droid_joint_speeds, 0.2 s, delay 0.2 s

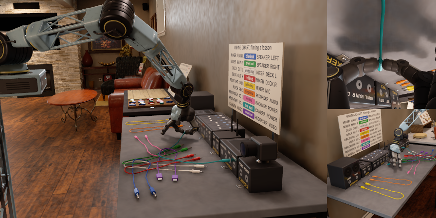R joints 38 76 47 88 -45 29 -122, 825 13 31, 18 39 -90, -77 62 12, 4, tips 0 -17 158, 30 107 170, 0 11 160, -30 107 170. Torso joints 643. Camera 284 -1398 469, 29 94 -20, 95 -30 -3

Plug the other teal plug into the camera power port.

[0.03, -0.10, 0.05, 0.06, 0.04, 0.05, 0.02, 1.00, 0.000, 0.010, 0.000, 0.000, -0.026, 0.010, 0.000, -0.010, -0.005, 0.000, -0.019, 0.012, 0.000]
